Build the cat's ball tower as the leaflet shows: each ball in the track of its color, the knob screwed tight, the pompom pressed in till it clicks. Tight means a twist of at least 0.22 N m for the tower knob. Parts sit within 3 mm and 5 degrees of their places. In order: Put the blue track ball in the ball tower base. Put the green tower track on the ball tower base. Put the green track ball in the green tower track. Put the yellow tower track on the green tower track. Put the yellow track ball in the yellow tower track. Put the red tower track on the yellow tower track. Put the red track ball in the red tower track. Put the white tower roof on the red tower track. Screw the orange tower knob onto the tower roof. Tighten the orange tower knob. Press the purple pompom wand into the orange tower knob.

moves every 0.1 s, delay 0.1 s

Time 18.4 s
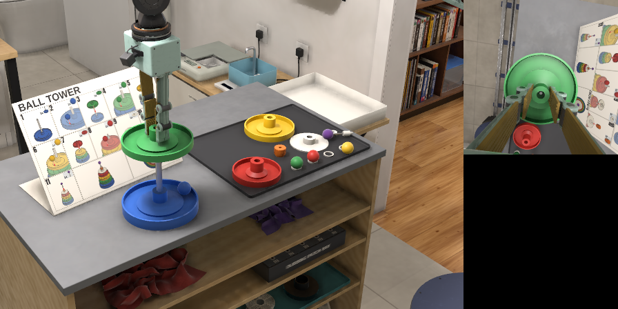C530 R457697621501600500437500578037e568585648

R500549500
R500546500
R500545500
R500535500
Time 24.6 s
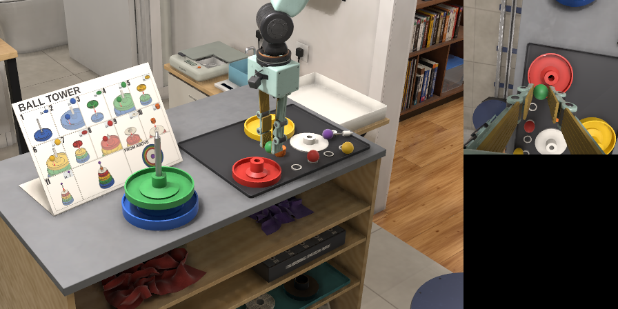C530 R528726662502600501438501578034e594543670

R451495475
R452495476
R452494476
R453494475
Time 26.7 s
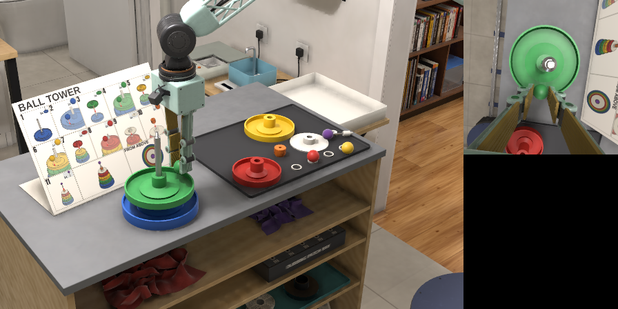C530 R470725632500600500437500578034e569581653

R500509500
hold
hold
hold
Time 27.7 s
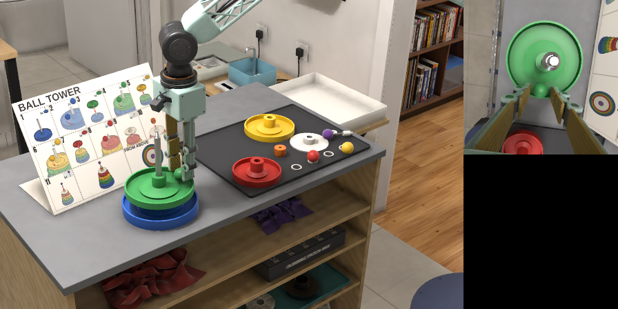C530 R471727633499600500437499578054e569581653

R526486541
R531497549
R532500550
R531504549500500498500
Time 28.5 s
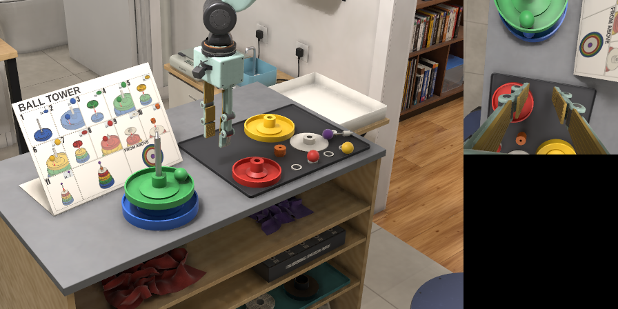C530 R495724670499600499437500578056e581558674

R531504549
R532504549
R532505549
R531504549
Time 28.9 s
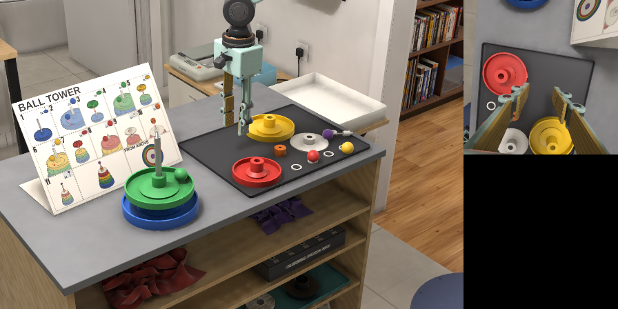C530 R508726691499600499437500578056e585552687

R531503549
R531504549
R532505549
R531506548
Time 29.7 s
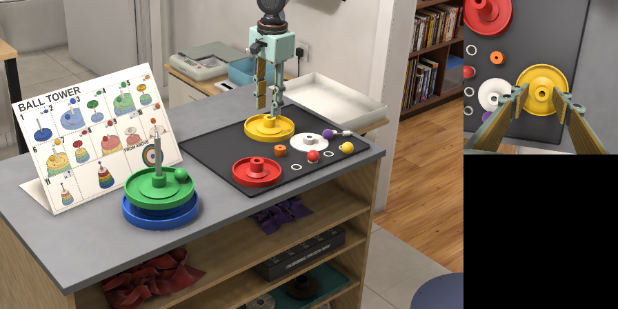C530 R531731729499600498437501578056e594547712

hold
hold
R499500499
hold
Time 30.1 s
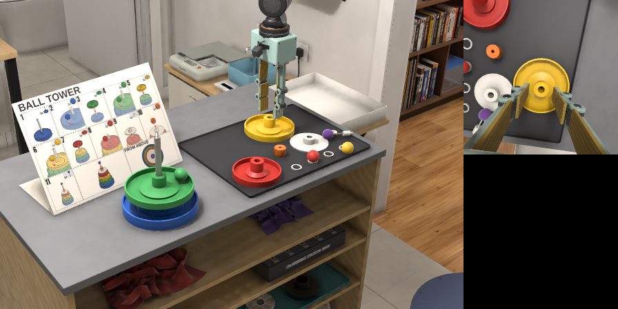C530 R533733730500600499437500578056e593548715

hold
R499510500
R499519500
R500525500
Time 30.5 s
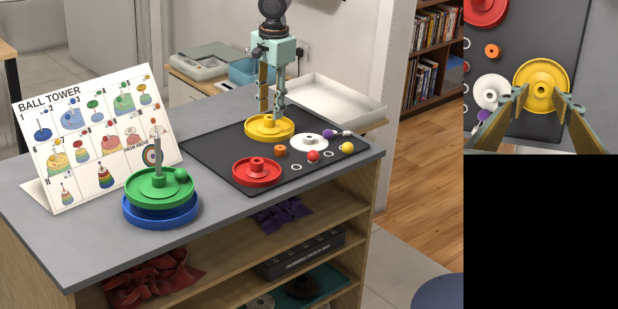C530 R533736730500600500437500578056e592549714

R500521500
R500512500
R500505500
R501500500
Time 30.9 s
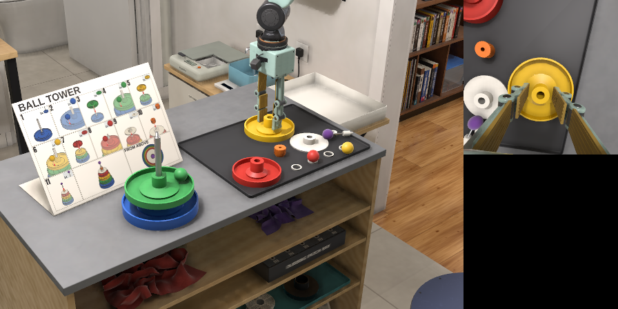C530 R532743730500600500437501578056e587555716

R500500500500500500460
R500500500500500500460
R500500500500500500460
R500500500500500500460
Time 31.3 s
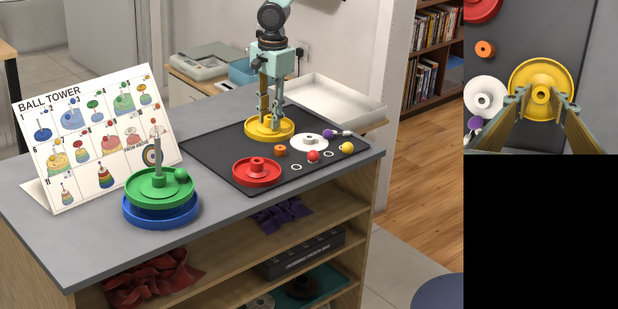C530 R533743730500600500437500578037e587555716

R500500500500500500490
R500500500500500500490
R500500500500500500490
hold
hold
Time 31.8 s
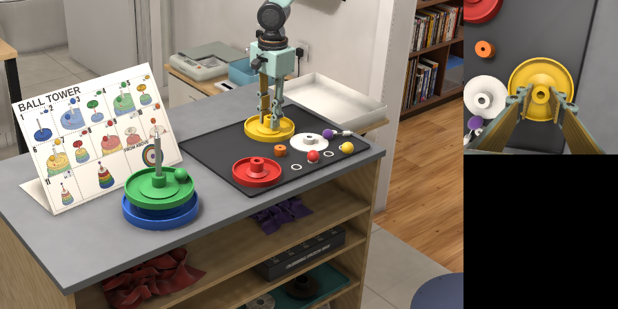C530 R533743730500600500437500578037e587555716

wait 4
R498486498
R495472493
R489461483
R482462474
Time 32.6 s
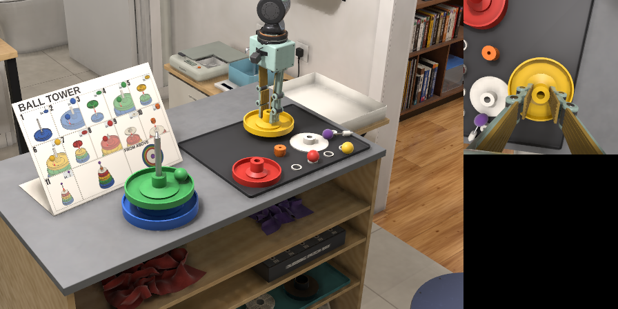C530 R531735728500600500437500578037e590551714

R476467466
R473472461
R471476459
R471476459
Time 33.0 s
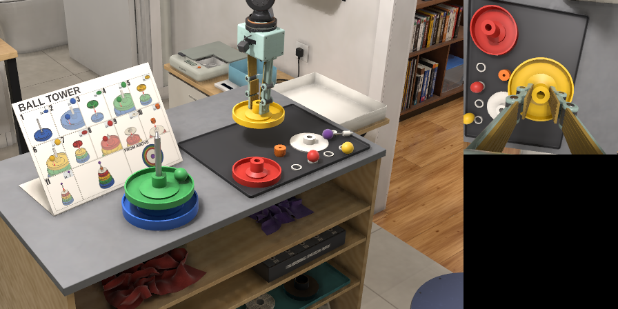C530 R521722714501600501437500578037e593545703

R471476459
R471477459
R471477459
R471477459
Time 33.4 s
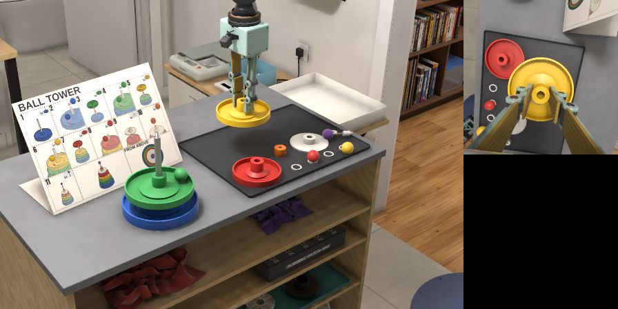C530 R510712697501600501437500578037e592544692

R471477459
R471477459
R471477459
R471477460
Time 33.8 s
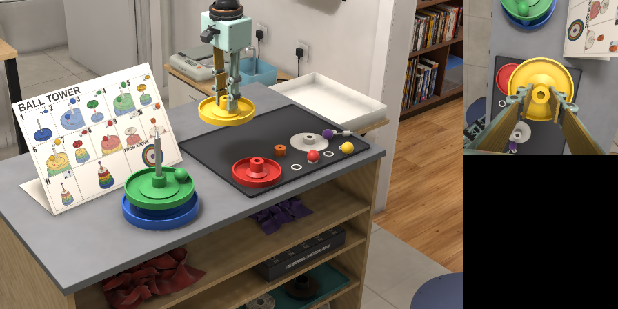C530 R498702680501600501437500578037e591546682

R471478459
R472478459
R471478459
R471477459
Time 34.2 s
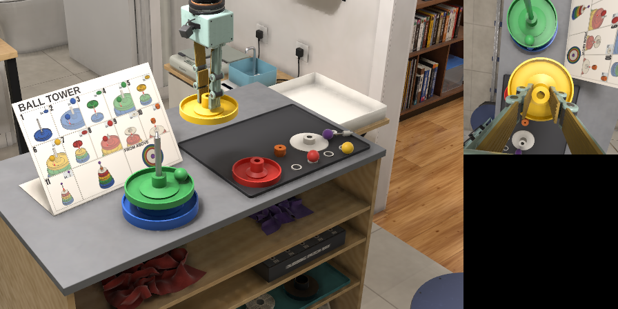C530 R486693663501600501437500578037e588550672

R470480459
R470484457
R469489456
R468494455
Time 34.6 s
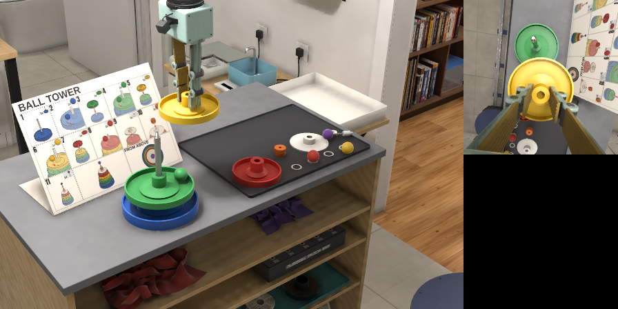C530 R474685645501600500437501578037e583557663

R468499456
R469502457
R474504463
R480504472
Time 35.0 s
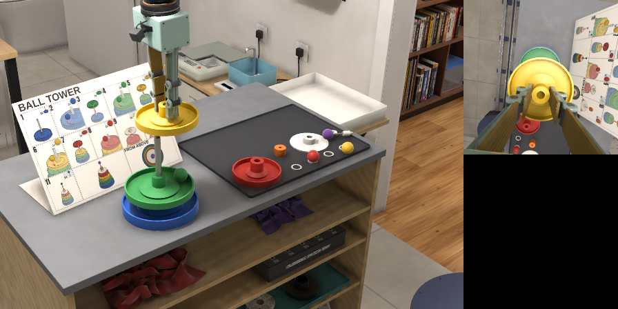C530 R461683627502600501437501578037e574573653

R489502485
R495501495
hold
hold
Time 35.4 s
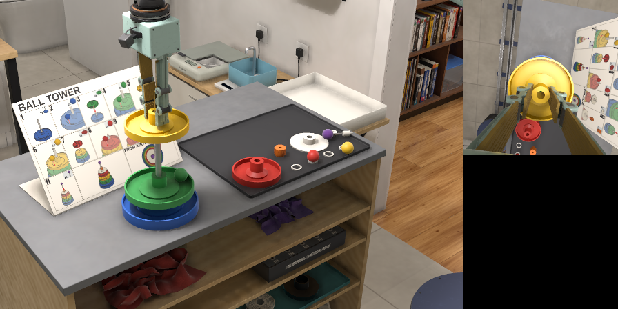C530 R457684621501600500437500578037e570581648

hold
hold
R500510501
R500519501
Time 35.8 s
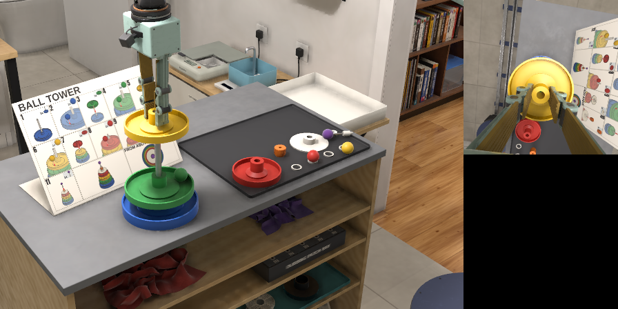C530 R457684621500600500437500578037e570580649

R499526500
R500525500
R500532500
R500541500
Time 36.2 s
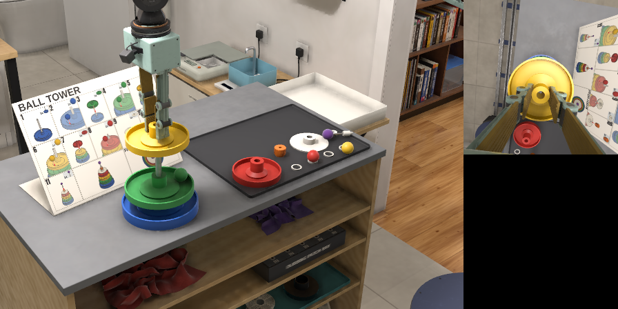C530 R457695621501600500437501578037e569584648

R500547500
R500545500
R500534500
R500524500500500501519
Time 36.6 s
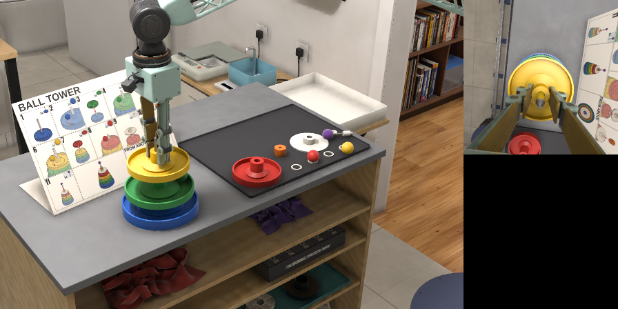C530 R457714621501600500437501578037e566591648

R500510500
hold
hold
hold
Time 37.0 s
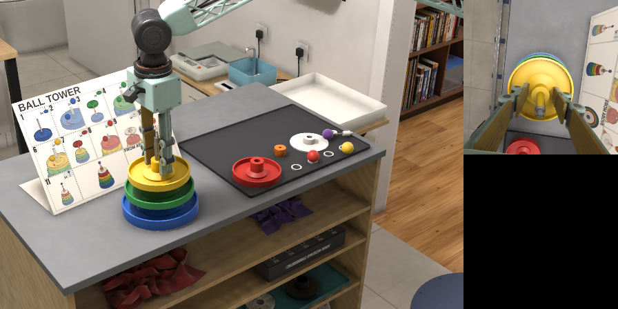C530 R457718621500600500437500578056e565593647

hold
R510493507
R520486515
R533484525
R541491531
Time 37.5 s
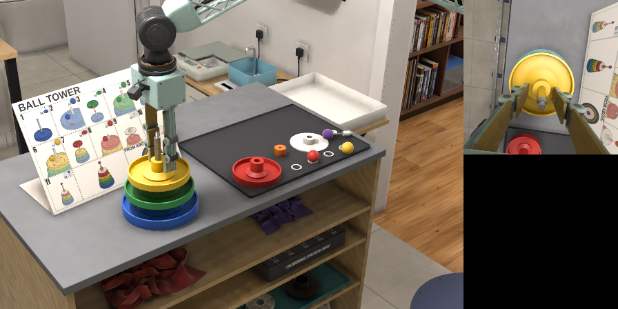C530 R461716624500600500437500578056e567586649

R547499532
R549501530
R550505528
R550507528
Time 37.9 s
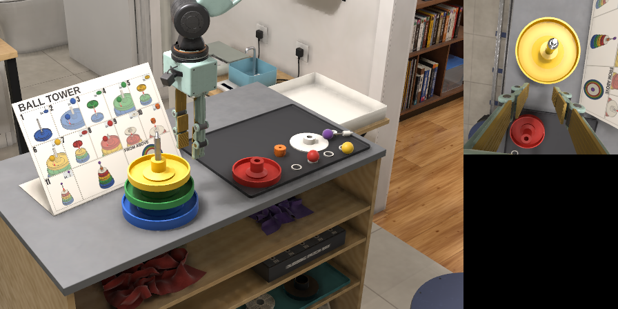C530 R479714637498600499437500578056e578565656

R550507527
R550507526
R550507526
R550508527
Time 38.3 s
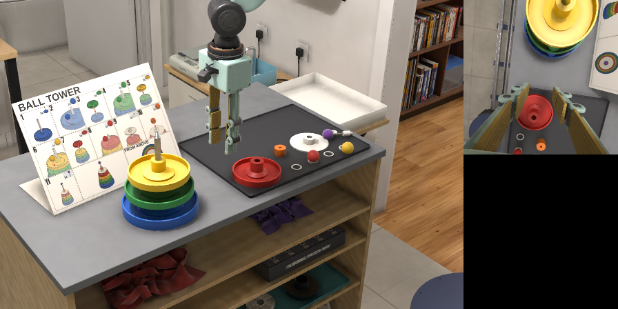C530 R500717648498600499437499578056e587552662

R549508527
R550508526
R550508526
R551508527
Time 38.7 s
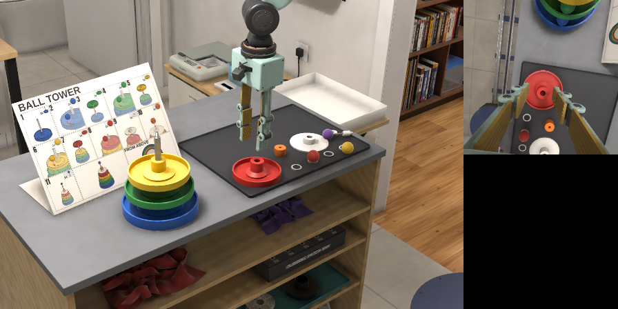C530 R521720659498600499437499578056e595543668

R549508526
R550508526
R550508526
R550508527
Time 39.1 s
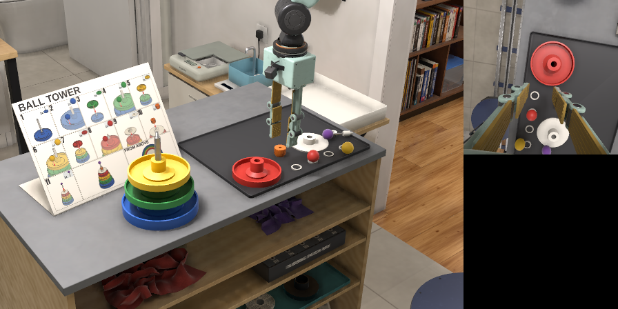C530 R541724670498600499437500578056e601536675

R550508527
R549508526
R550508526
R550509526
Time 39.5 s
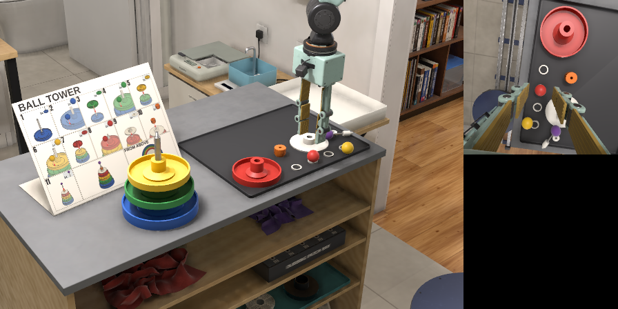C530 R562727681498600499437500578056e605532682

R549510526
R547511524
R537515519
R525517513
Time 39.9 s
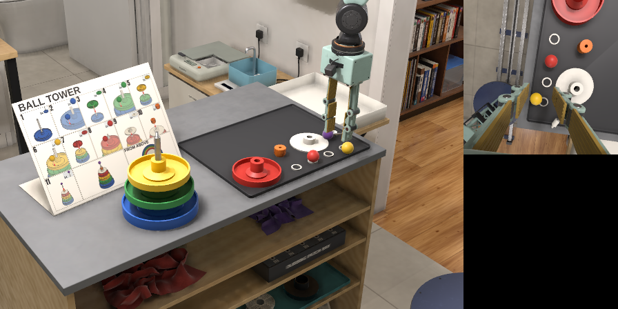C530 R583731693499600499437500578056e607531691

R511513506
R504506501
hold
hold
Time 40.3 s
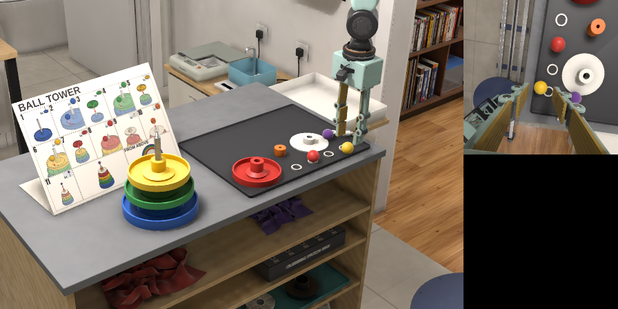C530 R590736696500600500437500578056e603534695

hold
hold
R500509500
R500518500
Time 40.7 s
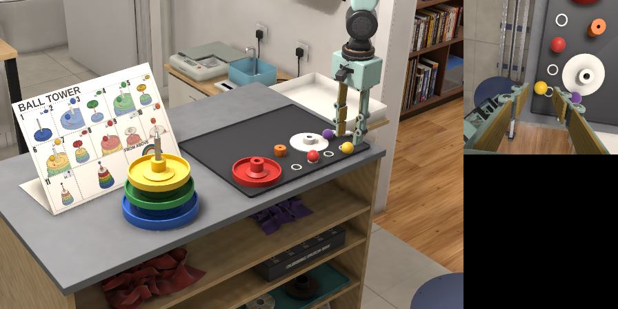C530 R589736696500600500437500578056e603534694

R499522500
R500519500
R501511500
hold
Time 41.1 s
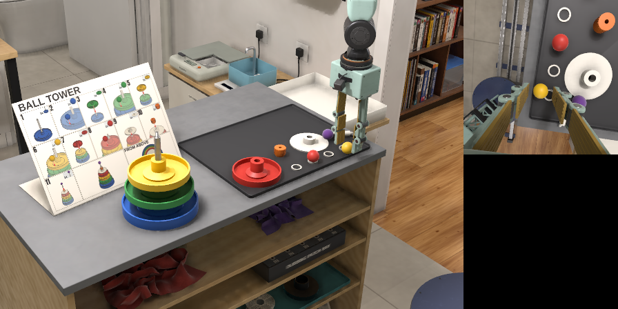C530 R589744696501600500437501578056e596541695

hold
R500499500500500501460
R499500500500500500460
R500500500500500500460
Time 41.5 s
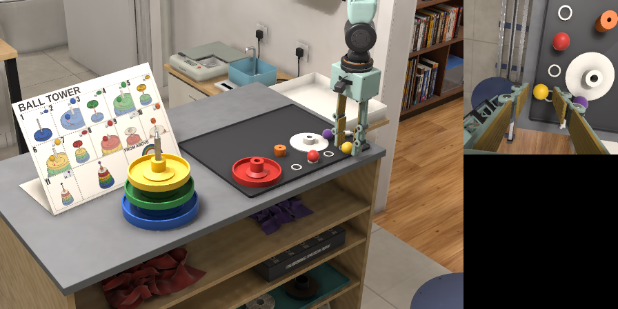C530 R589745696500600500437500578054e595542695

R500500500500500500460
R500500500500500500490
R500501500500500500490
R500501500500500500490
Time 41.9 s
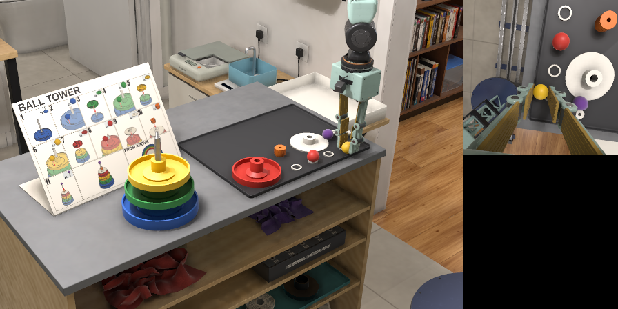C530 R589744696500600500437500578034e595542695

hold
hold
hold
hold
R496486498
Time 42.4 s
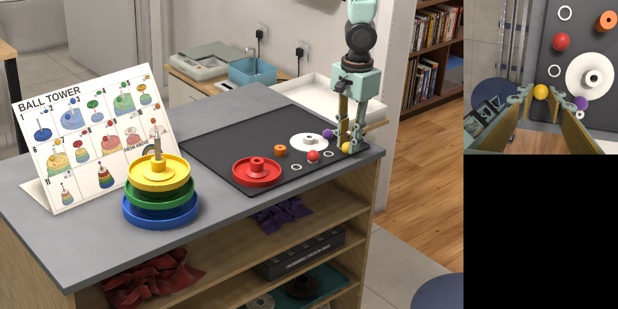C530 R589744696500600500437500578034e595542695

R489472494
R477465487
R463470480
R452478476
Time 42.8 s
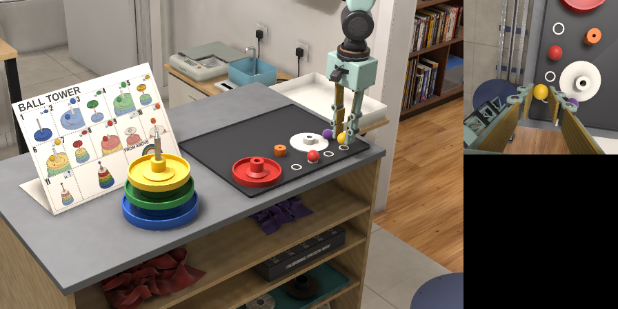C530 R583734693499600500437499578034e603534692

R449484473
R448489472
R449490471
R449490472
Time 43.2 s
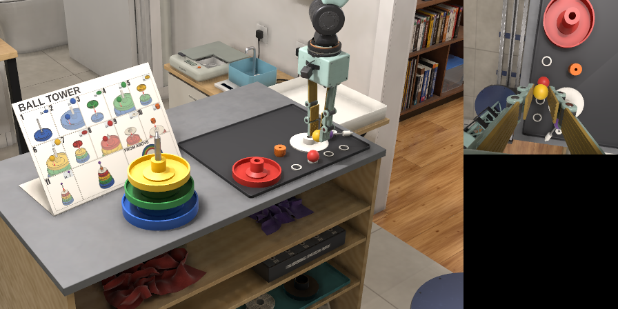C530 R562727681502600501437500578034e605532682

R448490472
R448489472
R448489473
R449490473
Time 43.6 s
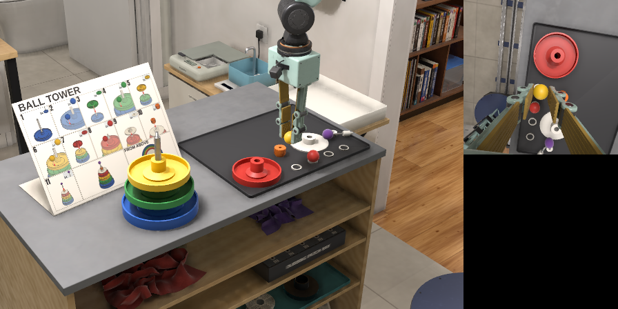C530 R541722670502600501438500578034e601536675

R449490473
R449489473
R449490473
R449490473
